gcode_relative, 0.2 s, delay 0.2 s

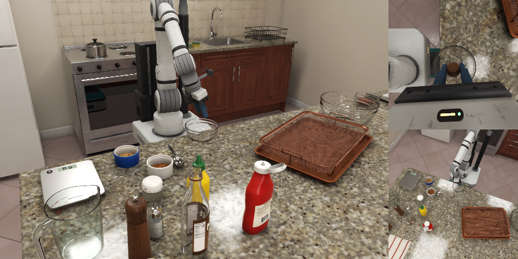R 326 36 114, -3 37 -93, 100 9 1, 31. Camera 1319 -542 589, -79 43 -43, 47 88 1

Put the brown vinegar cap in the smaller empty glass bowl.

G91 G1 X-0.1 Y0.0 Z-6.6 A0.0 B0.0 C0.0 S0.0
